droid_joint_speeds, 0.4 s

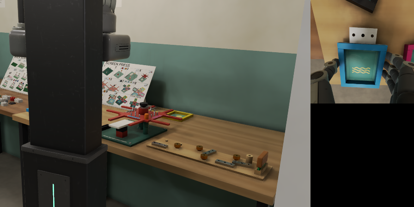R joints -69 88 -40 55 38 61 117, 501 532 848, 0 1 -100, -29 -96 -1, 124, tips 0 -77 177, 30 71 178, 0 71 178, -30 71 178. Torso joints 974. Base. Camera -848 -532 1267, 92 31 -22, 33 -94 5

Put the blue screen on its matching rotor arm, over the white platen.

[-0.08, -0.31, 0.07, 0.56, 0.08, -0.19, -0.22, 0.28, 0.000, 0.000, 0.000, 0.000, 0.000, 0.000, 0.000, 0.000, 0.000, 0.000, 0.000, 0.000, 0.000, 0.000, 0.000, 0.000]
